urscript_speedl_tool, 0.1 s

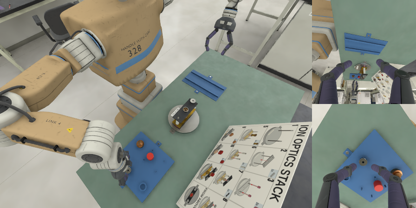R -147 610 80, -1 100 0, 2 0 100, 35, tips 0 -26 146, 0 26 147. L 284 492 624, -23 87 -45, 89 0 -45, 60, tips 0 39 146, 0 -38 146. Base. Camera 663, -4 85 53, 100 5 0

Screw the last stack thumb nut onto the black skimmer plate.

speedl(in_tool([0.011, -0.002, 0.050, 0.00, 0.00, 0.00]), a=5) # right
rq_move(184) # right
set_thumb([0.000, 0.000, 0.000]) # right
set_index([0.000, 0.000, 0.000]) # right
speedl(in_tool([0.000, 0.000, 0.000, 0.00, 0.00, 0.00]), a=5) # left
rq_move(133) # left
set_thumb([0.000, 0.000, 0.000]) # left
set_index([0.000, 0.000, 0.000]) # left
set_base([0.000, 0.000, 0.00])
